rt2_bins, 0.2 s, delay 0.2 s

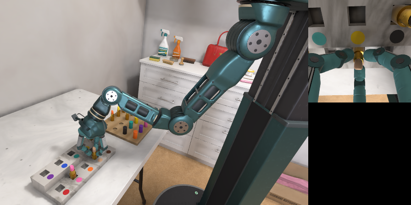R 542 -18 58, 0 0 -100, -89 -45 0, 19, tips 0 -19 152, 14 8 152, -16 10 152. Base. Camera 422 490 551, -15 -88 -46, -99 11 12

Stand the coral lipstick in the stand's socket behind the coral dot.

0 126 116 152 128 128 128 184 128 128 128 128 128 128 128 128 128 128 128 128
